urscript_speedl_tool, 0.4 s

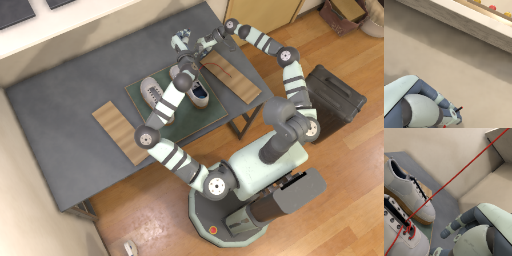R 115 1326 853, -30 94 -19, -90 -34 -26, 8, tips 13 24 105, 13 54 105, 6 36 63, -8 34 56. L 49 1053 781, 45 27 85, 88 1 -47, 0, tips 11 -36 105, 14 -43 105, 5 -38 57, -8 -35 50. Base. Camera 2260, 6 94 35, 100 -6 0

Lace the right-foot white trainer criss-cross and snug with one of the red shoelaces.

speedl(in_tool([0.027, -0.005, -0.073, -0.43, 0.30, 0.44]), a=5) # right
rq_move(229) # right
set_thumb([0.000, 0.000, 0.000]) # right
set_index([0.000, 0.000, 0.000]) # right
set_middle([0.000, 0.000, 0.000]) # right
set_ring([0.000, 0.000, 0.000]) # right
speedl(in_tool([-0.005, -0.001, 0.003, 0.00, 0.00, 0.00]), a=5) # left
rq_move(255) # left
set_thumb([0.000, 0.000, 0.000]) # left
set_index([0.000, 0.000, 0.000]) # left
set_middle([0.000, 0.000, 0.000]) # left
set_ring([0.000, 0.000, 0.000]) # left
set_base([0.000, 0.000, 0.000])
